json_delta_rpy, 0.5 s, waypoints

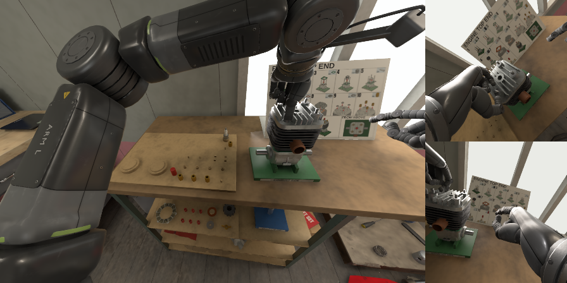R 528 -193 179, 29 49 -82, 92 9 38, 0, tips 33 78 94, 29 110 121, 5 40 64, -10 38 59, -22 37 55. L 530 10 221, 0 0 -100, -100 0 0, 16, tips 17 -25 106, 18 -69 108, 6 -44 74, -10 -40 66, -21 -40 59. Base. Head 25 30. Camera 168 37 410, 68 37 -64, 41 -91 -8

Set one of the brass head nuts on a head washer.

{"right": {"position": {"x": -0.1, "y": -0.2, "z": 0.1}, "rotation": {"roll": -0.1, "pitch": 0.0, "yaw": 0.0}, "thumb": {"thumb_x": -0.1, "thumb_y": 0.6, "thumb_z": -0.3}, "index": {"index_x": 0.0, "index_y": -0.2, "index_z": 0.1}, "middle": {"middle_x": 0.0, "middle_y": 0.0, "middle_z": -0.1}, "ring": {"ring_x": -0.1, "ring_y": -0.7, "ring_z": 0.0}, "little": {"little_x": 0.4, "little_y": 0.2, "little_z": 0.2}}, "left": {"position": {"x": 0.0, "y": -0.2, "z": 30.3}, "thumb": {"thumb_x": -0.1, "thumb_y": 0.0, "thumb_z": 0.0}, "index": {"index_x": 0.0, "index_y": -0.1, "index_z": 0.0}, "middle": {"middle_x": 0.0, "middle_y": 0.0, "middle_z": -0.2}, "ring": {"ring_x": 0.0, "ring_y": -0.1, "ring_z": 0.1}, "little": {"little_x": 0.3, "little_y": 0.1, "little_z": 0.3}}}
